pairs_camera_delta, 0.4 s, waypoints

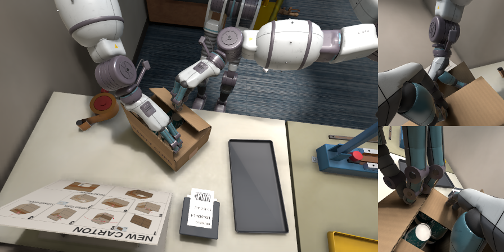R -105 18 727, -2 47 88, 72 62 -31, 119, tips 21 -35 140, 30 150 140, 6 152 140. L -35 -80 707, -38 71 59, 58 -31 75, 0, tips 21 -50 153, 30 -65 154, 6 -66 154. Base. Camera 784, 3 -45 -89

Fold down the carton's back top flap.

R: position x=-2 y=+2 z=+6 rotation rx=+0.7 ry=-0.3 rz=+0.0 thumb thumb_x=-1 thumb_y=-4 thumb_z=-3 index index_x=+0 index_y=+1 index_z=+0 middle middle_x=+0 middle_y=-5 middle_z=+3 | L: position x=-6 y=+20 z=+27 rotation rx=-0.6 ry=-0.1 rz=+0.0 thumb thumb_x=+1 thumb_y=-5 thumb_z=-2 index index_x=+0 index_y=+4 index_z=-1 middle middle_x=+0 middle_y=+1 middle_z=+0 | base forward=+0 left=+0 turn_left=+0.0
